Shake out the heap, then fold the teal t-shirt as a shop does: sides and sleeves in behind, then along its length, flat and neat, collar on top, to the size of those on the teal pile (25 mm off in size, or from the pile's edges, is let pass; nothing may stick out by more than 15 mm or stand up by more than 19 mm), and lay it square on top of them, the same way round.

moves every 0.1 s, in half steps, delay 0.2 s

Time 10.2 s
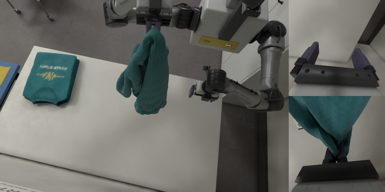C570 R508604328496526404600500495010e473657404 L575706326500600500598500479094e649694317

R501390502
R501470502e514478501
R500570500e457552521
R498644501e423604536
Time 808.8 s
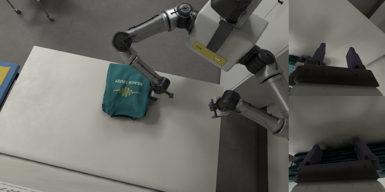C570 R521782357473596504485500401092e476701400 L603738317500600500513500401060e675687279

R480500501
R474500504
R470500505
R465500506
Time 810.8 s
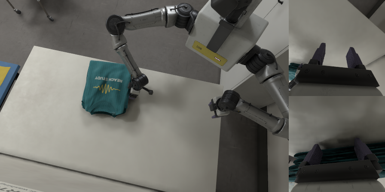C570 R488782362473596504486500401092e468697422 L603738317500600500513500401060e675687279

R463500506
R464500507
R464500507
R463498506
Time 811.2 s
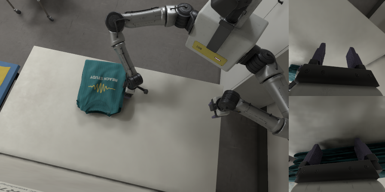C570 R480782363473596504487500401092e467696426 L603738317500600500513500401060e675687279

R463498506
R463500506
R463500506
R463500506
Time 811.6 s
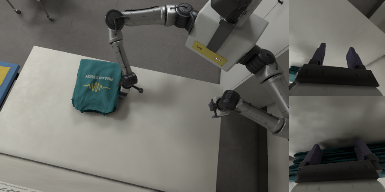C570 R473782364473596504486500401092e467696430 L603738317500600500513500401060e675687279

R463500506e498512523 Le500500500
R463500506
R462500508
R463500506500498500500
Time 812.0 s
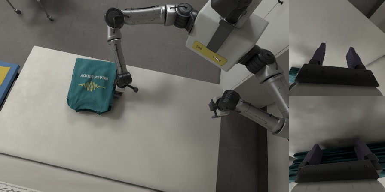C570 R465782365473596504487500401092e466697434 L603738317500600500513500401060e675687279

R463500506
R465500506
R468500506
R474500504
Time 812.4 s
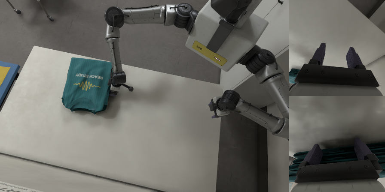C570 R457782367473596504487500401092e466698436 L603738317500600500513500401060e675687279

R480500504
R486500502
R491500502
hold
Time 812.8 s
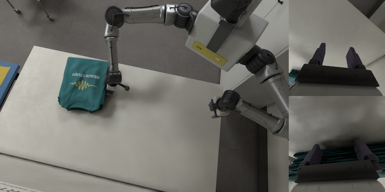C570 R451782368473596504488501401092e466698437 L603738317500600500513500401060e675687279

hold
R496500501
R491500502
R486500502
R481500503
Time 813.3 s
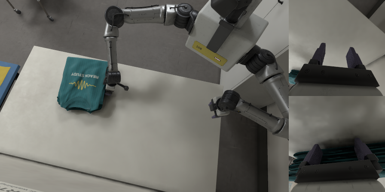C570 R450782368473596504487501401092e466698438 L603738317500600500513500401060e675687279

R477500504
R474500504
R470500505
R467500504
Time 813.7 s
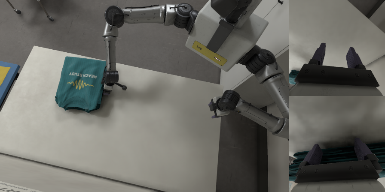C570 R447782369473596504488501401092e466698438 L603738317500600500513500401060e675687279

R465500506e500496500
R465500506e500496497
R465500506
R467500504
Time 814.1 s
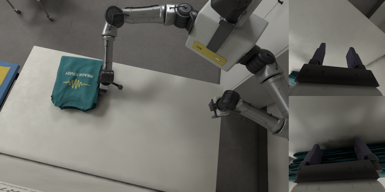C570 R440782370473596504487501401092e466698438 L603738317500600500513500401060e675687279

R467500504
R467500504
R468500506
R467500507
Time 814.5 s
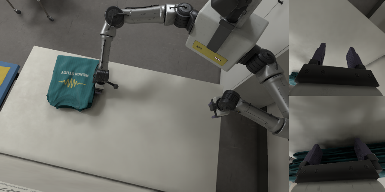C570 R433782371473596504487501401092e466699438 L603738317500600500513500401060e675687279

R465500506
R467500504
R467500504498498501500
R467500504
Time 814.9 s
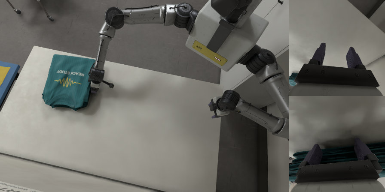C570 R426782372473596504487501401092e466700437 L603738317500600500513500401060e675687279

R467500504
R467500504
R467500504
R467500507
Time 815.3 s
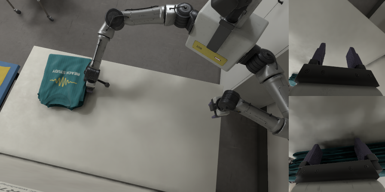C570 R419782373473596503488500401092e466701436 L603738317500600500513500401060e675687279

R467500507e500502484
R467500507
R467500504500500500500
R467500504
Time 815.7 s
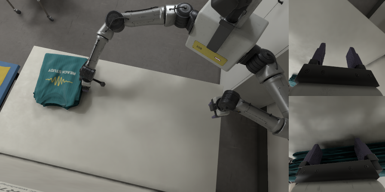C570 R412782374473596503488500401092e466702433 L603738317500600500513500401060e675687279

R467500504
R465500506
R465500506
R467500507
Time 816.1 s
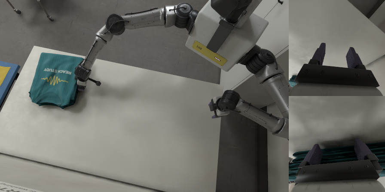C570 R405782375473596503488500401092e467705430 L603738317500600500513500401060e675687279

R470500505
R471500503
R476502502
R481502503
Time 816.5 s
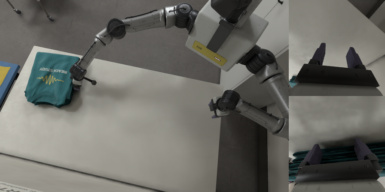C570 R398782376473596503488500401092e468708425 L603738317500600500513500401060e675687279

R488502502
R494502502
hold
R496500501
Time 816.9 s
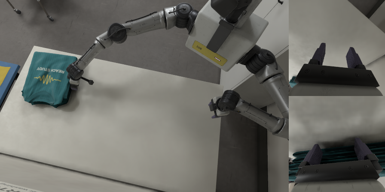C570 R395782377473596504488500401092e469711421 L603738317500600500513500401060e675687279

hold
hold
R500500500
hold
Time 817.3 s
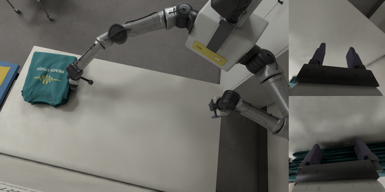C570 R394782377473596504488500401092e470711420 L603738317500600500513500401060e675687279

R507500499
R517498499
R533492496
R549482495
R554468496e489450554
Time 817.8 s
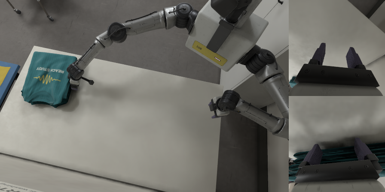C570 R396782377473596504488500401092e469710422 L603738317500600500513500401060e675687279

R551454496e492450549
R546442495e494456542
R543436495e497460539
R542436493499500496500e499462530
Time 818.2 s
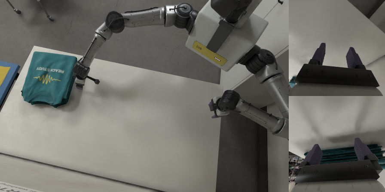C570 R406776376472596503488500401092e466700433 L603738317500600500513500401060e675687279

R542440491498500488500e501466523
R543442489500502484500
R542438488500502484500
R541440489497502484500
